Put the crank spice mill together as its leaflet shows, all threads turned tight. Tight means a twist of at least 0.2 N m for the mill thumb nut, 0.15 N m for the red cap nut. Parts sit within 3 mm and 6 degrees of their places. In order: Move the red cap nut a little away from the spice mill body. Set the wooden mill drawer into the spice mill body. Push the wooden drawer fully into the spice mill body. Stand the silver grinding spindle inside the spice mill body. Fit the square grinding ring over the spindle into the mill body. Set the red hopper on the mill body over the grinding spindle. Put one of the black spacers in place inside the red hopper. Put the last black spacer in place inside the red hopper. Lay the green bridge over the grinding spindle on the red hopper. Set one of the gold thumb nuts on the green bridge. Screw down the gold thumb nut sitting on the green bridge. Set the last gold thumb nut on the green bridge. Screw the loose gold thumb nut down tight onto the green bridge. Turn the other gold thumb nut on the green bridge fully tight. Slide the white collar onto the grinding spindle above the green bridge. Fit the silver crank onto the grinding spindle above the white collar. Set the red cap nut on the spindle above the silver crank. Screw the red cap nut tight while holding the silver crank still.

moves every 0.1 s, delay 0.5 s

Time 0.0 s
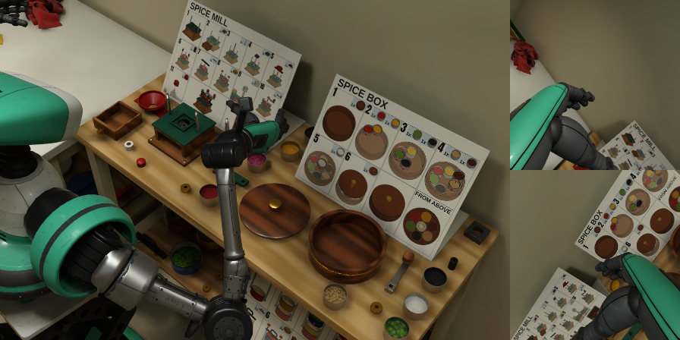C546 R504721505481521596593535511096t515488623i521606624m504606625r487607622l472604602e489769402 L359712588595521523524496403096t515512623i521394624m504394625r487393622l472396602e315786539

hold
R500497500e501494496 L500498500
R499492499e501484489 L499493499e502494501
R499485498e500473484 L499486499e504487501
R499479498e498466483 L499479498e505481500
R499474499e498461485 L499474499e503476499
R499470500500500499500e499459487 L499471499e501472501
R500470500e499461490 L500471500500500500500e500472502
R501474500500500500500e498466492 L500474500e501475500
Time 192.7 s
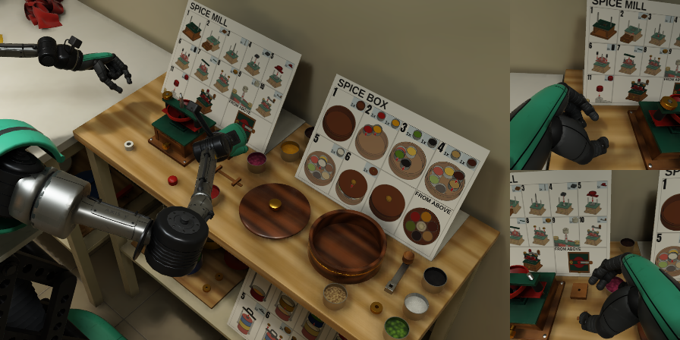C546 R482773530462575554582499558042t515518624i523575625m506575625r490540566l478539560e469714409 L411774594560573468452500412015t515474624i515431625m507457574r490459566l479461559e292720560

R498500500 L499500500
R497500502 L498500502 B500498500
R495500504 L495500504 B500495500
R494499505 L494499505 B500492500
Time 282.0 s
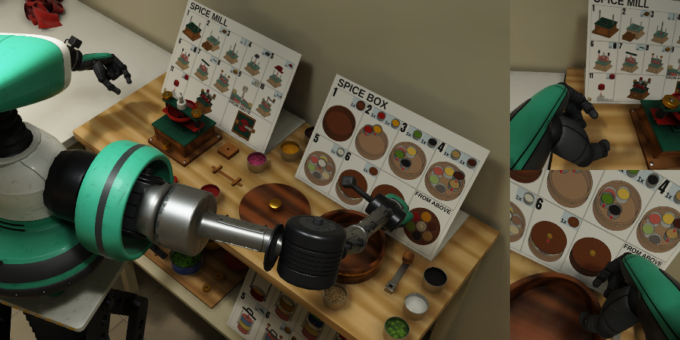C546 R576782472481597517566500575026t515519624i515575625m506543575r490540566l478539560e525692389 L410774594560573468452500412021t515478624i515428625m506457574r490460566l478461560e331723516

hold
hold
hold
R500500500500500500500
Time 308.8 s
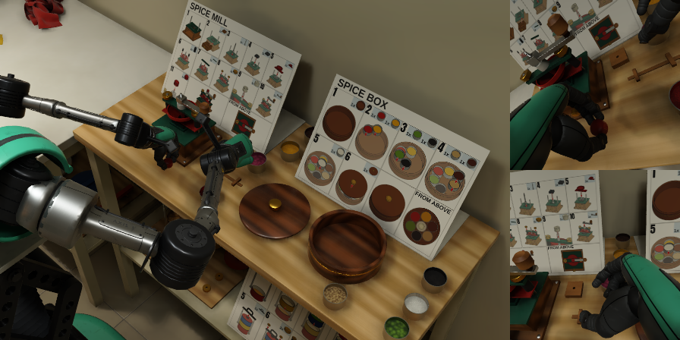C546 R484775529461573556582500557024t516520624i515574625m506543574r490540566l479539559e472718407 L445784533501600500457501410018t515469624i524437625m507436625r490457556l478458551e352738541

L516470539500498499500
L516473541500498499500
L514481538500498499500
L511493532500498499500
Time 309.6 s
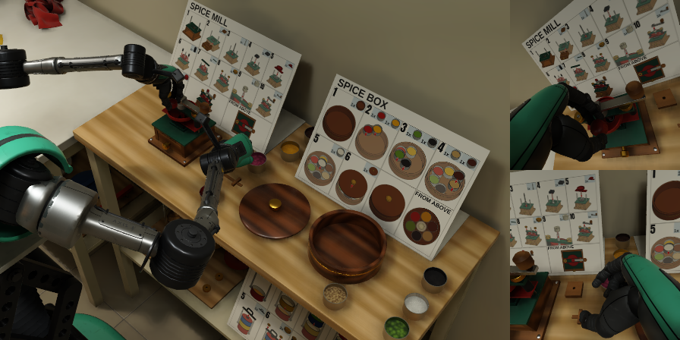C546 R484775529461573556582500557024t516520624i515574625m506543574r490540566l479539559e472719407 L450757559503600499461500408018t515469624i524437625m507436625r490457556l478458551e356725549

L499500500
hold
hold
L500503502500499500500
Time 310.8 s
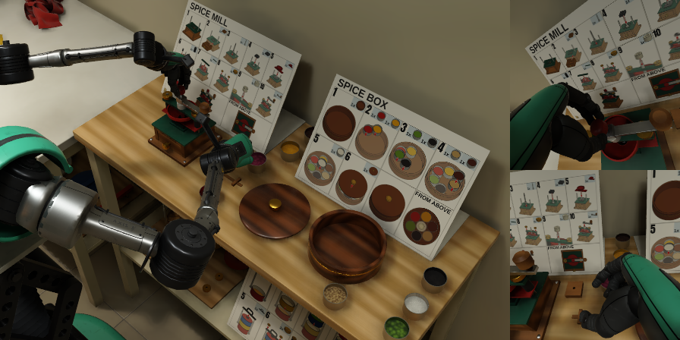C546 R484775529461573556582500557024t516520624i515574625m506543574r490540566l479539559e472719407 L454758570503600500464501407018t515469624i524437625m507436625r490457556l478458551e358722549

L500500500499500500500
L501500500499500499500
L501503500
L500506500
L499506500
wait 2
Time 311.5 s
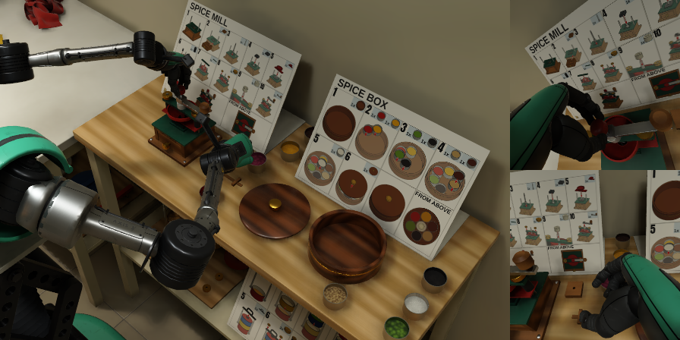C546 R484775529461573556582500557024t516520624i515574625m506543574r490540566l479539559e472719407 L454758570503600499464501407018t515469624i524437625m507436625r490457556l478458551e358722549

L500499500
hold
hold
R497494508503497502500t500498500i500502500
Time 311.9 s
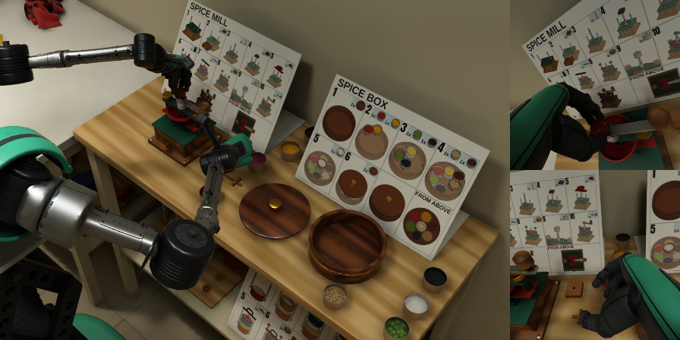C546 R484775529461573556582500557024t516520624i515574625m506543574r490540566l479539559e472719407 L454760569504600499464501407018t515469624i524437625m507436625r490457556l478458551e358723549

R495488516506494505500t500496500i500503500
R493481524508492507500
R493479527509491508500
R492476531510490509500e501501522
R492475532510490509500
R491477529510491509500
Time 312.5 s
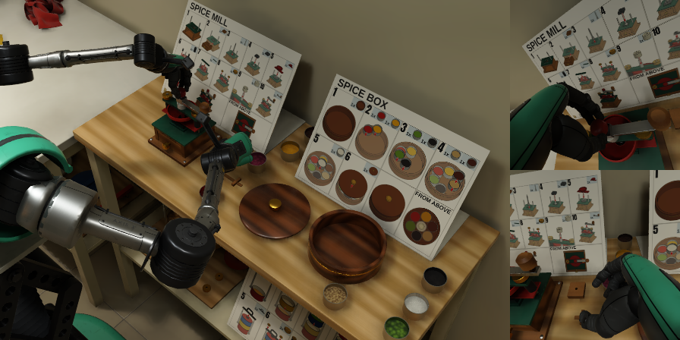C546 R483773531458571557581500559025t516519624i515575625m506543574r490540566l479539559e472718407 L454760569504600499464501407018t515469624i524437625m507436625r490457556l478458551e358723549

R492481524509492508500
R495488514506495505500
R497494506
R499498501
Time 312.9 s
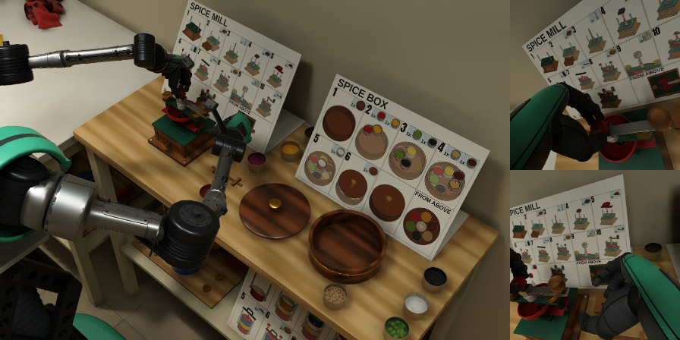C546 R480764542444558559573501568029t515516624i515577625m506543574r490540566l479539559e474716416 L454760569504600499464501407018t515469624i524437625m507436625r490457556l478458551e358723549

hold
hold
R496503503 L500502500500500503500
R493506506 L500505500501500504500t501490497i499506498m499504499
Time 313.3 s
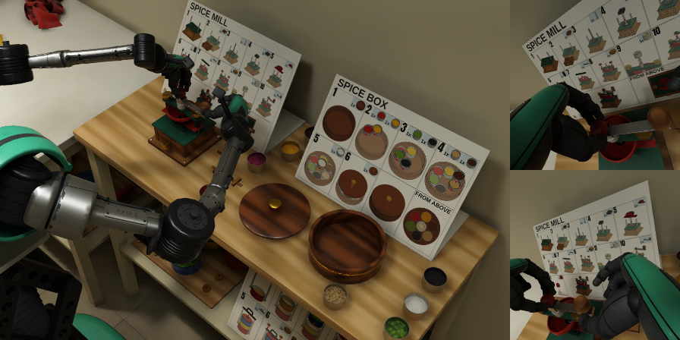C546 R477757551434547558566500575029t515516624i515577625m506543574r490540566l479539559e470724424 L454760570504600499464501407018t515469624i524437625m507436625r490457556l478458551e358723549

R491507509 L501504500501500504500
R492507508 L500502500501502502500
R491506509 L500501500500510500500t501489497
R491507508t500503500i500498500 L500501500500519500500
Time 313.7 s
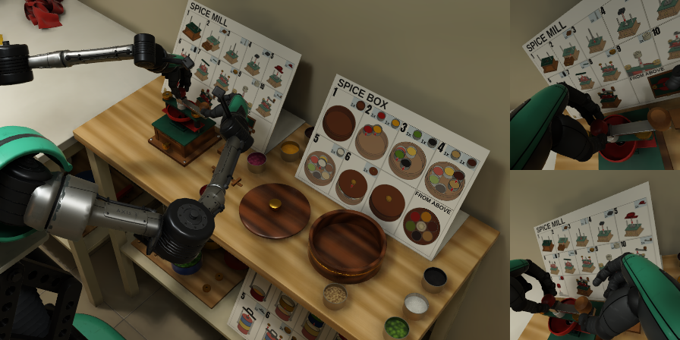C546 R477757551434547558566500575029t515516624i515577625m506543574r490540566l479539559e470724424 L454760570503600499464500407018t515469624i524437625m507436625r490457556l478458551e358723548

Rt500509500i500492500 L500501501500524500500
R497502502t500512500i500489500 L500501501500524500500
R498500498t500511500i500489500 L500501501500516500500
R497500496t499509500i500491500
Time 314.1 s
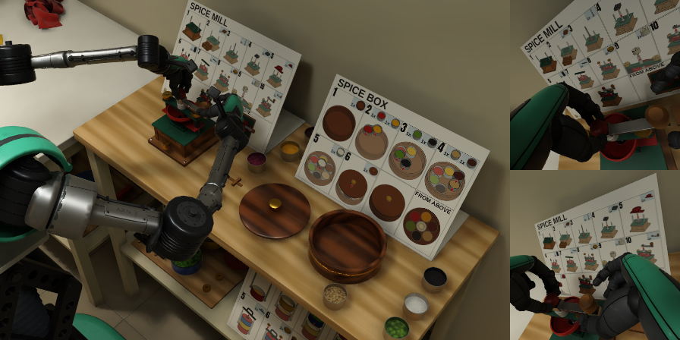C546 R473761554434547558566500575029t515516624i515577625m506543574r490540566l479539559e469726427 L454761569500600500460500408017t515469624i524437625m506437625r490457556l478458551e359722548

R498500496t500502499i500496499r500500499
Rt501505498i501493497m500500497r500500497l500501498
Rt501510497i502489496l501500497
Rm500500497r500500497l501500497
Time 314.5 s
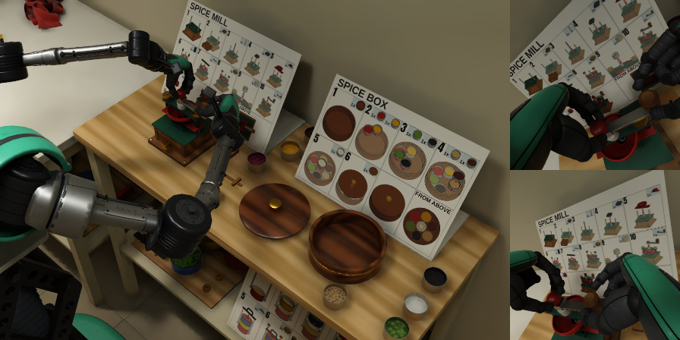C546 R471761556434547558566500575015t516525624i515568625m506543574r490540566l479539559e469726428 L454761569500600501436500423017t515469624i524438625m506437625r490457556l478458551e354723551

Rt500511497m500500497r500500497l501500497
Rm500500497r500500497 Lt500495499i500503499m500502500
Rt501511497m500500497r500500497l500500498 Lt499500500i500501500m500501500
Rm500500497r500501497l500500498 Lt500501500i500499500m500499500
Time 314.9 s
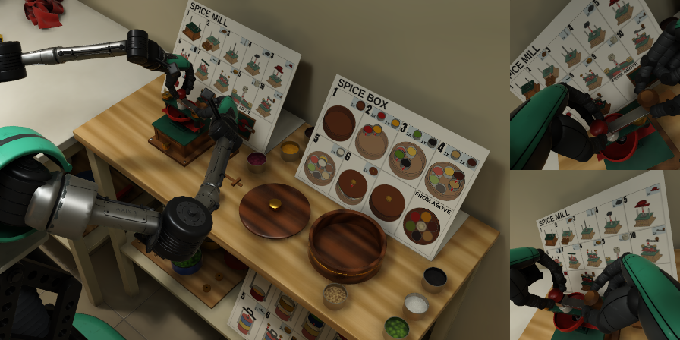C546 R470762554434547558566500575011t516528624i516564624m507544572r490540564l479539558e469726427 L454761569500600501434500425017t515469624i524438625m506437625r490457556l478458551e353723551

Lt500501500i500498500m500498500
Rm500500497r500501498l500501498 Lt500501500i500497500m500497500
Lt500502500i500497500m500496500
Lt500509500i500491500m500491500r500500503l500501503
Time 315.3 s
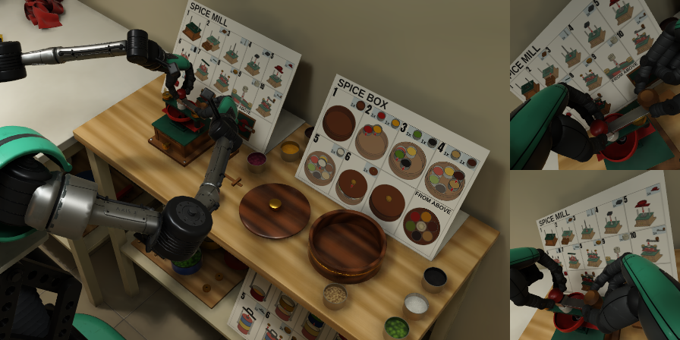C546 R470762554434547558566500575010t515529624i516564624m507544569r490540561l479539555e469726427 L454761569500600500434500425018t515470624i524437625m506437625r490457556l478458551e353723551

Rm500501498r500501499l500501499 Lt500511500i500491500m500491500r500501504
Lt500507500r500502507l501502506
Li500497500l501501503
Rr499501499l500501499 Lr500499503l500500503
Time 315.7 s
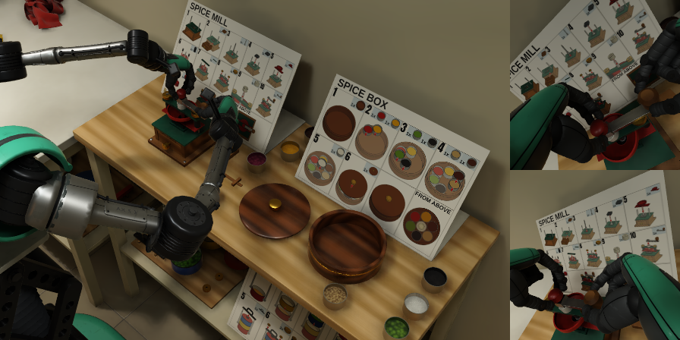C546 R470762555434547558566500575010t516529624i516564624m507544565r490541558l479540552e469726427 L454761570500600500434500425024t515473624i524434625m506434625r490457556l478458551e353723551

Lr500500502l500500502
L502499503m501500500r500500502
L507497509r500501502
L508496511l501500501
